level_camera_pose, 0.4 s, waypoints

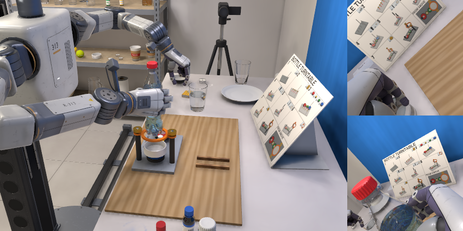R -63 423 953, 3 32 95, 100 0 -4, 49, tips 12 15 124, 20 79 125, 4 80 126, -12 80 122, -28 76 109. L 24 537 1322, 0 100 0, -96 0 28, 14, tips 15 -26 124, 15 -68 126, 6 -43 74, -9 -40 66, -21 -39 59. Camera 689, 0 46 89, 100 0 0
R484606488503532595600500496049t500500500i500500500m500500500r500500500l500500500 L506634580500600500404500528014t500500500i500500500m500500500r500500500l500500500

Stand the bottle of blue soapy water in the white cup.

R484608488504531595600500496036t504531492i500483497m501489497r500496499 L506634580500600500404500529014t500499500i501501500m500500499r500500499l501500499
